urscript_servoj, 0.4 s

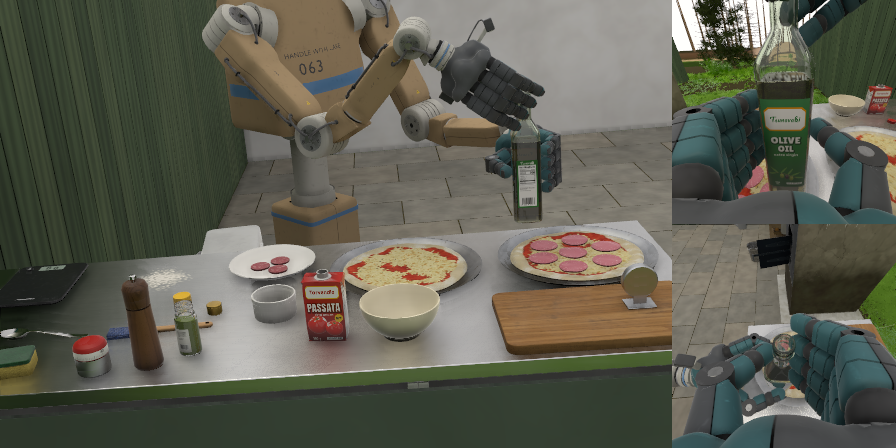R joints 46 0 94 25 -84 75, 714 4 338, 63 52 -57, 64 -77 1, 18, tips 0 -26 179, 43 18 183, 14 18 183, -14 19 183, -43 18 183. L joints 25 5 73 86 -44 10, 712 26 189, 66 -75 -4, -75 -66 -3, 59, tips 0 47 180, 43 -38 184, 14 -38 184, -14 -38 184, -43 -38 184. Torso joints 669. Camera 1755 -1454 741, -71 62 -34, 68 73 -10
servoj([0.8093, 0.0076, 1.6361, 0.4421, -1.4696, 1.3004]) # right
rq_move(225) # right
set_thumb([0.000, -0.026, 0.179]) # right
set_index([0.043, 0.018, 0.183]) # right
set_middle([0.014, 0.018, 0.183]) # right
set_ring([-0.014, 0.019, 0.183]) # right
set_little([-0.043, 0.018, 0.183]) # right
servoj([0.4366, 0.0797, 1.2759, 1.4952, -0.7614, 0.1750]) # left
rq_move(159) # left
set_thumb([0.000, 0.047, 0.180]) # left
set_index([0.043, -0.038, 0.184]) # left
set_middle([0.014, -0.038, 0.184]) # left
set_ring([-0.014, -0.038, 0.184]) # left
set_little([-0.043, -0.038, 0.184]) # left
set_torso([0.669])

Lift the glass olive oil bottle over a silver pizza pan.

servoj([0.8097, 0.0088, 1.6392, 0.4446, -1.4696, 1.3028]) # right
rq_move(249) # right
set_thumb([0.000, -0.003, 0.170]) # right
set_index([0.043, 0.008, 0.180]) # right
set_middle([0.014, 0.005, 0.177]) # right
set_ring([-0.014, 0.006, 0.178]) # right
set_little([-0.043, 0.007, 0.179]) # right
servoj([0.4358, 0.0792, 1.2772, 1.4943, -0.7619, 0.1722]) # left
rq_move(163) # left
set_thumb([0.000, 0.045, 0.180]) # left
set_index([0.043, -0.039, 0.184]) # left
set_middle([0.014, -0.039, 0.183]) # left
set_little([-0.043, -0.033, 0.184]) # left
